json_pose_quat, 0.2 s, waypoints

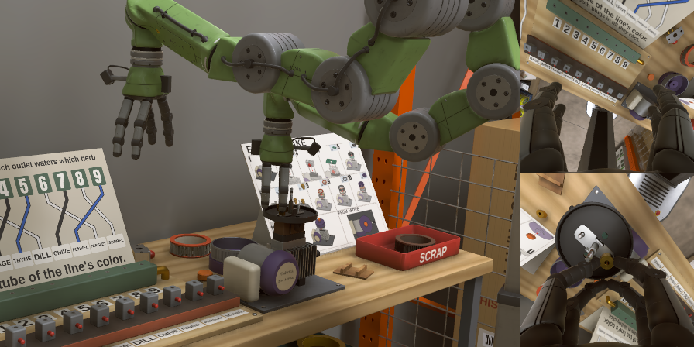R 471 -203 190, 0 0 -100, -44 90 0, 15, tips 18 -16 146, 18 15 146, -18 6 143, -18 -6 143. L 629 51 332, 0 0 -100, 14 -99 0, 126, tips 18 74 147, 18 -74 147, -18 -74 147, -18 74 147. Base. Camera -264 1408 635, 42 -88 -21, -90 -44 5
{"right": {"position": [0.471, -0.203, 0.190], "rotation": [0.000, 0.226, -0.974, -0.001], "gripper": 0.015, "thumb": [0.018, -0.016, 0.146], "index": [0.018, 0.015, 0.146], "middle": [-0.018, 0.006, 0.143], "ring": [-0.018, -0.006, 0.143]}, "left": {"position": [0.629, 0.051, 0.332], "rotation": [0.001, -0.997, -0.071, -0.001], "gripper": 0.126, "thumb": [0.018, 0.074, 0.147], "index": [0.018, -0.074, 0.147], "middle": [-0.018, -0.074, 0.147], "ring": [-0.018, 0.074, 0.147]}, "base": [0.000, 0.000, 0.000]}

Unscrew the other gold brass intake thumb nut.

{"right": {"position": [0.463, -0.197, 0.191], "rotation": [0.001, 0.474, -0.880, -0.001], "gripper": 0.000, "thumb": [0.018, 0.003, 0.137], "index": [0.018, -0.012, 0.132], "middle": [-0.018, -0.014, 0.132], "ring": [-0.018, 0.014, 0.132]}, "left": {"position": [0.628, 0.051, 0.332]}}
